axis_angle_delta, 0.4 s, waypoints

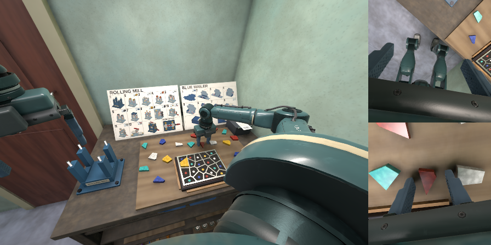R 409 -475 35, 0 0 -100, -38 -92 0, 49. L 414 44 336, 0 0 -100, 0 -100 0, 110. Base. Head -41 35. Camera 96 -58 533, 62 -54 -57, -66 -75 0

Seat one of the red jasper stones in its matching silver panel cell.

right position: 0.0 0.0 0.0; gripper: 0.8
left position: 0.0 0.0 0.0
base: 0.0 0.0 0.0
